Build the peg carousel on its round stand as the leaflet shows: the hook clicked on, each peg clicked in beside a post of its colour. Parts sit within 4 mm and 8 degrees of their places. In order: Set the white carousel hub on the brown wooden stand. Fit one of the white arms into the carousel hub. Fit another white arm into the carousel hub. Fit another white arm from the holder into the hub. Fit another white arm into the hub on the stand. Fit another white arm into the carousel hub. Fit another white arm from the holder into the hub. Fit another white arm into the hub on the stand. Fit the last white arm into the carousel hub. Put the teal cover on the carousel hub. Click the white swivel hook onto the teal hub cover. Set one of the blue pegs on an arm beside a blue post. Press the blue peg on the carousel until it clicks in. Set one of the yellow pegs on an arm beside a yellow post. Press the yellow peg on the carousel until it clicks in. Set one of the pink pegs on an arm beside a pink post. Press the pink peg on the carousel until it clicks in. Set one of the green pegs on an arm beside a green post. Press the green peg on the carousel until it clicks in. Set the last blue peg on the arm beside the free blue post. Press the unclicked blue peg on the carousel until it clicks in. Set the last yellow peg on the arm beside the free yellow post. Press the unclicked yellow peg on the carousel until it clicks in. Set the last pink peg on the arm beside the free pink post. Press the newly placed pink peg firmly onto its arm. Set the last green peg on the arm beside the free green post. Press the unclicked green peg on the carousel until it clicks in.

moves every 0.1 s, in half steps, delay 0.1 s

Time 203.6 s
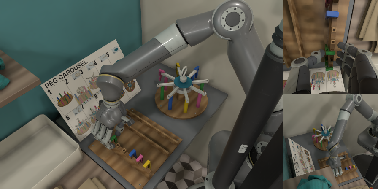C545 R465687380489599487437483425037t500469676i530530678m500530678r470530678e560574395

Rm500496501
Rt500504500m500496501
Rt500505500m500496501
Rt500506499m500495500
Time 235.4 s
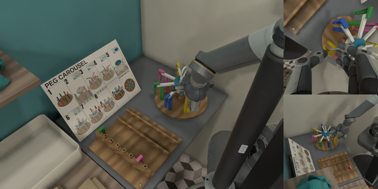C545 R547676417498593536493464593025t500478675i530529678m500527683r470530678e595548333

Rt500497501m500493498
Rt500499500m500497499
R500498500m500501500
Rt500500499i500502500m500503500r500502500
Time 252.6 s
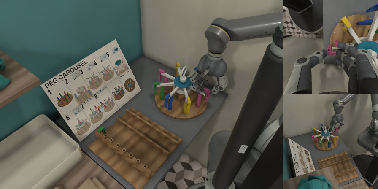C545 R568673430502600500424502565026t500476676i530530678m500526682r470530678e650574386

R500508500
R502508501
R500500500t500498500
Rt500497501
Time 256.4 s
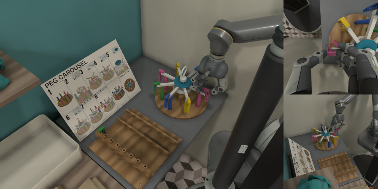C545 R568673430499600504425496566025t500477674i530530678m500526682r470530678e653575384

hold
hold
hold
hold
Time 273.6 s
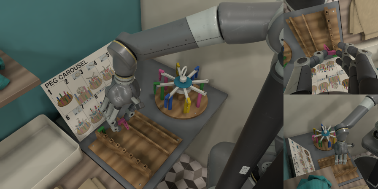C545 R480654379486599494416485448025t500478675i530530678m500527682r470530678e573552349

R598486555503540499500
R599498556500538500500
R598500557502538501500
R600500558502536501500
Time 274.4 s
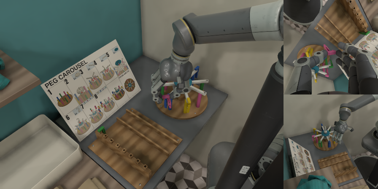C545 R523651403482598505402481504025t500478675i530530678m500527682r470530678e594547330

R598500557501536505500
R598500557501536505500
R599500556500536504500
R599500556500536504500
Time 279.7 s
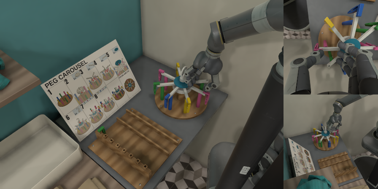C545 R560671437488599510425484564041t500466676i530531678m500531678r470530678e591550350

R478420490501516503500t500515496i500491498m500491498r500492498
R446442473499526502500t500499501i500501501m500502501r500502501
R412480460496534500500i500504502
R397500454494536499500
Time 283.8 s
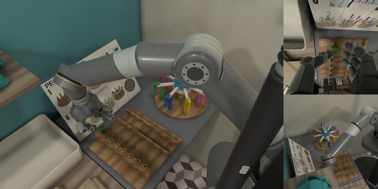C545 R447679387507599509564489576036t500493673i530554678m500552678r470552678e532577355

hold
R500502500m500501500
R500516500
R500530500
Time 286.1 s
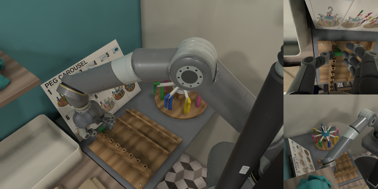C545 R447688387507599509564489576025t500500670i530556678m500548678r470556678e529580356

R500478500
R500452500
R503422499500504500500
R504402500498508499500
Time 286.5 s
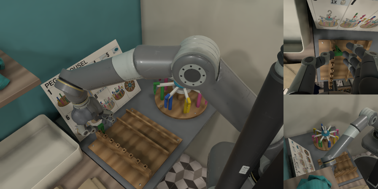C545 R447681387507599509564489576024t500500669i530556678m500548678r470556678e530578355

R512392507498512499500
R528394516499516497500
R553414529499520497500
R575440542499520497500
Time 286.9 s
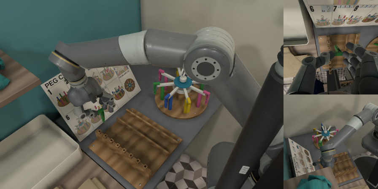C545 R451658389508599507572489569024t500500669i530556678m500548678r470556678e537572353

R593466552499518497500
R598486555501516498500
R600498554501516498500
R602500555499516497500
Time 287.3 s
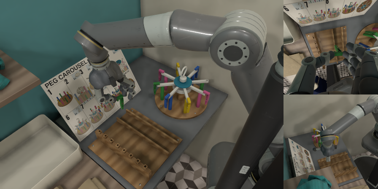C545 R471652400509599507581489558024t500500669i530556678m500548678r470556678e550563353

R600500554499516497500
R599500556501516498500
R599498556502514497500
R600498554500514496500
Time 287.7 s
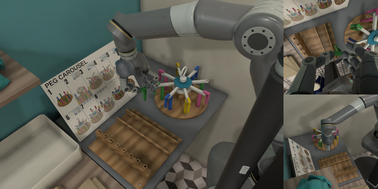C545 R494652412511599505587488548024t500500669i530556678m500548678r470556678e562557353

R600500554499516497500
R599500556501516498500
R599500556502516497500
R599500553502514497500
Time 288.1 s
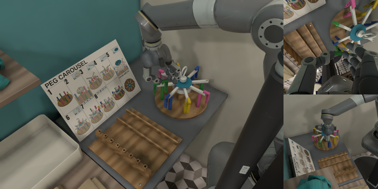C545 R516652424513599504592487537024t500500669i530556678m500548678r470556678e571554353

R600500554501514498500
R602498555501516498500
R599500556502516497500
R598500555502514497500
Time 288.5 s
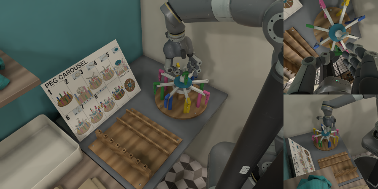C545 R539652437514599503595485526024t500500669i530556678m500548678r470556678e577553354

R598500555501514498500
R599500553501516498500
R594510550502516497500
R579520544502514497500
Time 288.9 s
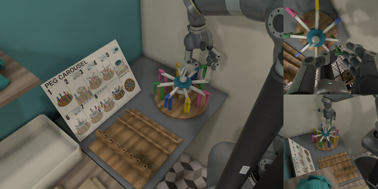C545 R560653448516599502598484515024t500500669i530556678m500548678r470556678e580553358

R545536526501510498500
R514554508
R498560499
R498558499
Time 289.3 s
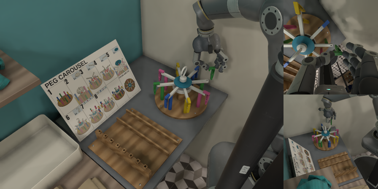C545 R569662453517599501598483509024t500500669i530556678m500548678r470556678e579555363

R500550500
R499542497e484508512
R498524499
hold
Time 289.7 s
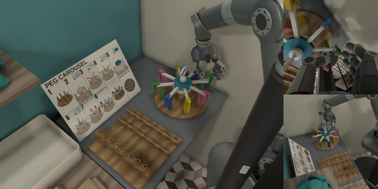C545 R569672453517599501598483509024t500500669i530556678m500548678r470556678e577557367

hold
hold
hold
R502504501500502500500
R503506502501502503500
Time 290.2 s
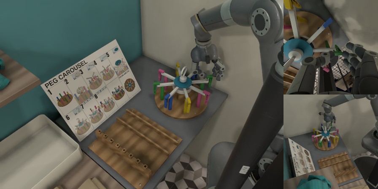C545 R569673453517599502598483509024t500500669i530556678m500548678r470556678e576557367

R502508501
R501506498
R501506498
R501506498
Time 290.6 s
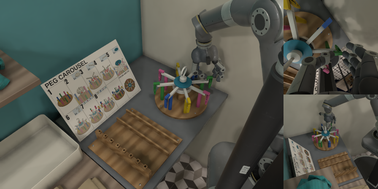C545 R569674453516599502598484508024t500500669i530556678m500548678r470556678e576558368

R500506500
R500504500
R500504500
R500504500
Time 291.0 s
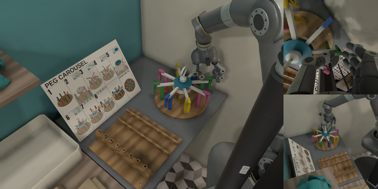C545 R569676453516599502598484508024t500500669i530556678m500548678r470556678e576558368

hold
hold
hold
Rt500491505m500507500
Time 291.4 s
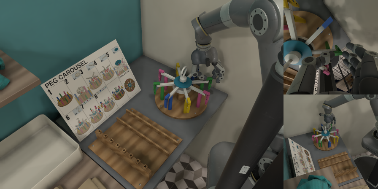C545 R569676453516599502598484508024t500500669i530556678m500548678r470556678e576558368

Rt500486507m500510500
Rt500485507m500510500
Rt500485506m500502500
Rt500489504m500497500
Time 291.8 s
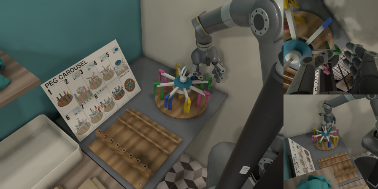C545 R569675453516599502598484508040t500493673i530556678m500557678r470556678e576558368

Rt500492503m500495500
Rt500497501
Rt500502500
Rt500505498
Rt500508497
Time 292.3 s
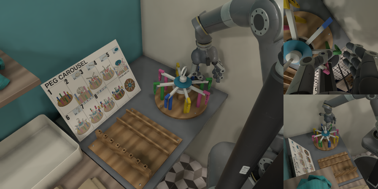C545 R569675453516599502598484508036t500493673i530556678m500552678r470556678e576558368

Rt500508497
hold
R502498501t500501500
R502486501t500495502
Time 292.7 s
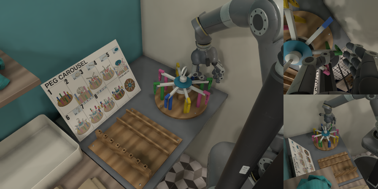C545 R569676453516599502598484508028t500500670i530556678m500552678r470556678e576558368

R501474498t500490504
R501468498t500492503
R500472500t500497501
R499484502t500501499
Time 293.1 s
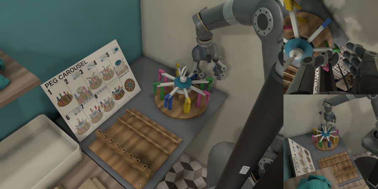C545 R569671453516599502598484508036t500493673i530556678m500552678r470556678e577557366

Rt500503499
hold
Rt500502499
Rt500486504i500496500m500496500r500497500
R500500500501500503500i500488500m500488500r500489500
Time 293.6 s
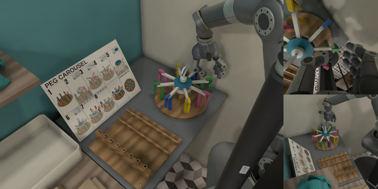C545 R569669453516599502598484508034t500495672i530556678m500552678r470556678e577556366

R503500499499500506500t500488503i500488500m500488500r500489500
R503500499498500508500i500488500m500488500r500488500
R502500501499500509500i500488500m500488500r500488500
R502500501499500509500i500488500m500487500r500488500
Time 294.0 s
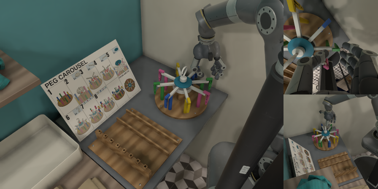C545 R569669453511599501599489508033t500482676i530542678m500538679r470543679e578556366

R503500499499500509500i500488500m500487500r500487500
R503502499499500509500i500488500m500487500r500487500
R501502498499500509500i500488500m500489500r500487500
R502500501499500509500i500488500m500494500r500487500
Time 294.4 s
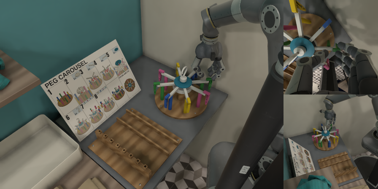C545 R569670453505600501600495508018t500481676i530528678m500523679r470528679e580556366

R503500502500500507500t500503499i500499499m500498499r500498499
R502502501499500506500t500510496i500497498m500495498r500497498
R503502499498500508500t500499500i500496500m500498500r500497500
R502502501499500506500
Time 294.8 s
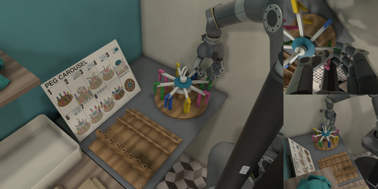C545 R570670453499600500600501508007t500486674i530521677m500517677r470520677e582556366

R502504501500500504500
R500506500500500504500
R503506499500500504500
R503504499500500504500
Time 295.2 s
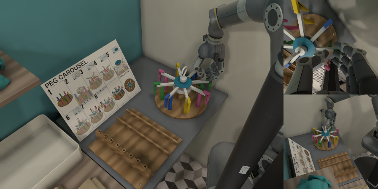C545 R570671453495600499600505508012t500481676i530517678m500517678r470517678e583556367

R500506500
R497514501
R496520500
R495522497499500502500
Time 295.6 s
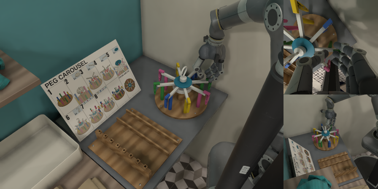C545 R570672454494600500599506508011t500481676i530517678m500516677r470517678e583556368

R492524498m500502501
R492524498m500503502
R492524498m500503503
R492524498m500504504
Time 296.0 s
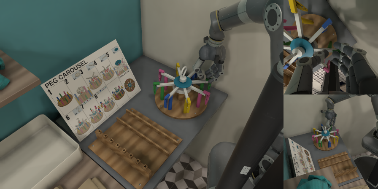C545 R570674453494600500600506508011t500481676i530517678m500515675r470517678e583556368

Rm500504505
Rm500505506
Rm500506507
hold
Rm500507507
R490522497t500495500i500505500m500513506r500504499
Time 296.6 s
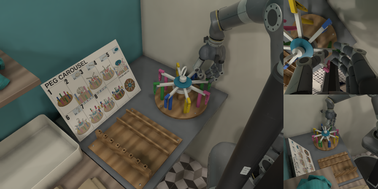C545 R570673454494600500600506508010t500481676i530517678m500514676r470517678e583556368

R490504497t500487500i500513500m500524506r500513500
R490480497t500480500i500520500m500528505r500520500
R492444493t500481500i500519500m500538502r500519500
R485414486502500501500m500525498
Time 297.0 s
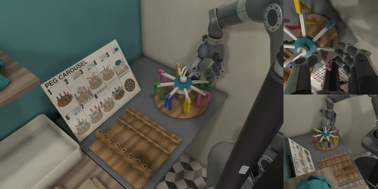C545 R568670453494600499599506508045t500467676i530532678m500536682r470532678e583556367

R456426465501500498500m500503497
R427458443m500491498
R413484435499500497500m500490499
R412496432
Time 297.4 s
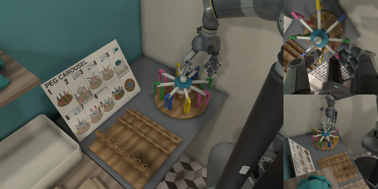C545 R557656444495600500600505508063t500458676i530540678m500544679r470540678e585552356

R410500429499498497500
R410500429
R410500431
R410502431498500499500
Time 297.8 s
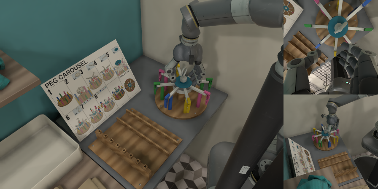C545 R537656429497600500600503509060t500458676i530541678m500541679r470540678e584550349

R410502429499500497500
R410500429
R410500431
R412500432498500499500
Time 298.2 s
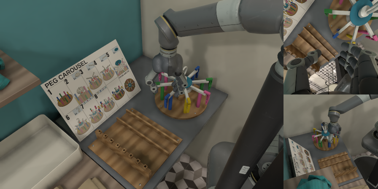C545 R517656413498600500600502509060t500458676i530541678m500541679r470540678e581550346

R414502433499500497500
R421506440
R450518459
R478530482
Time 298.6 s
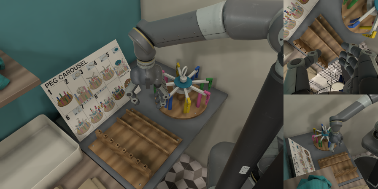C545 R499657400500600500600500509060t500458676i530541678m500541679r470540678e575551346

R496522495
R500508500500500500500
hold
hold
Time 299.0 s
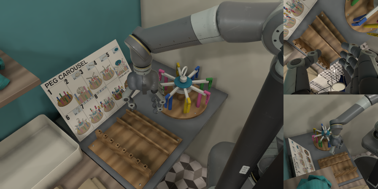C545 R498661398500600500600500508060t500458676i530541678m500541679r470540678e573552347

R505500484t500491500i500508500m500507500r500508500
R508500463t500490500i500510500m500509500r500510500
R509498441t500491500
R513498426
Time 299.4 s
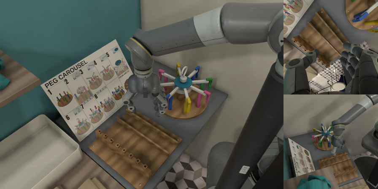C545 R499661393500600500600500508074t500451676i530548678m500548679r470548678e574551345

R515500419
R516500417
R515500419
R512500424
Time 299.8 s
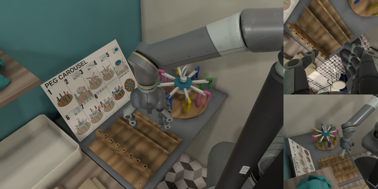C545 R502661375500600501600500508079t500448676i530550678m500550679r470550678e582549338

R509500441
R507500460
R505500480
hold
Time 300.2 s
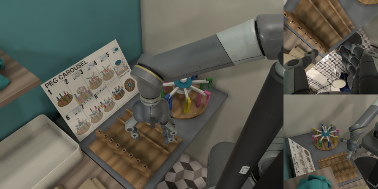C545 R504661363500600501600500508079t500448676i530550678m500550679r470550678e587548333

hold
hold
R500500500
hold
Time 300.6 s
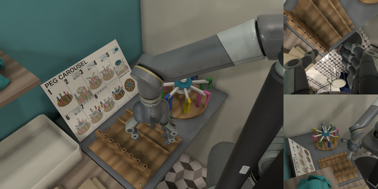C545 R504661363500600500600500508079t500448676i530550678m500550679r470550678e587548333

hold
hold
hold
hold
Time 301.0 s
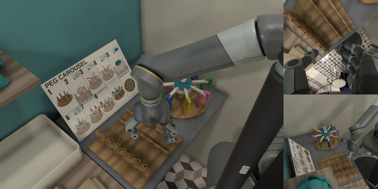C545 R504661363500600500600500508079t500448676i530550678m500550679r470550678e587548333

hold
hold
hold
hold
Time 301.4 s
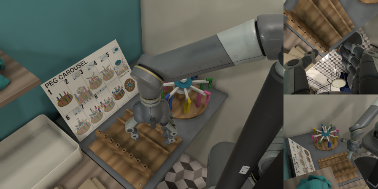C545 R504661363500600500600500508079t500448676i530550678m500550679r470550678e587548333

done
